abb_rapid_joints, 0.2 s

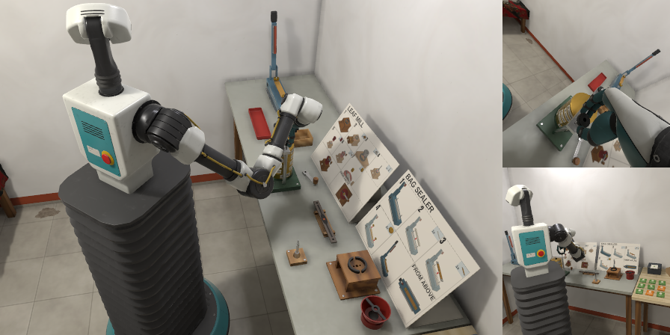R joints 28 32 99 64 -100 -41, 497 -306 243, 0 1 -100, 52 85 0, 23, tips 15 29 124, 23 67 125, 6 66 126, -10 42 56, -22 42 51. Torso joints 429. Base. Camera -682 -882 1215, 65 41 -65, 53 -85 0
MoveAbsJ [28.5,32.1,98.5,64.3,-99.6,-41.2], vmax, fine, tool0;
g_MoveTo 22.6;
Set_thumb [15.2,28.6,124.4];
Set_index [23.2,66.7,125.4];
Set_middle [6.1,65.7,125.8];
Set_ring [-10.4,42.3,55.8];
Set_little [-21.8,41.7,50.7];
Set_torso [428.6];
Set_base [0.0,0.0,0.0];

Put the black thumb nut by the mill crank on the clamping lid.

MoveAbsJ [27.8,31.8,98.1,63.8,-98.8,-42.0], vmax, fine, tool0;
g_MoveTo 7.7;
Set_thumb [16.2,40.6,121.6];
Set_index [22.7,62.2,124.4];
Set_middle [5.9,59.7,123.5];
Set_ring [-10.2,42.2,55.8];
Set_little [-21.2,41.3,51.5];
